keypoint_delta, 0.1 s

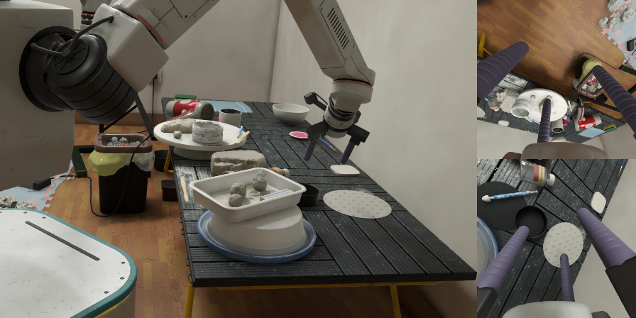R 253 377 1218, -3 80 60, -3 -60 80, 90. L -377 298 1403, 0 100 0, -82 0 57, 116. Camera 529, 3 33 94, 100 -9 0

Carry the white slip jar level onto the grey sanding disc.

R459493542500507473500519492 L499500500501501501501500501
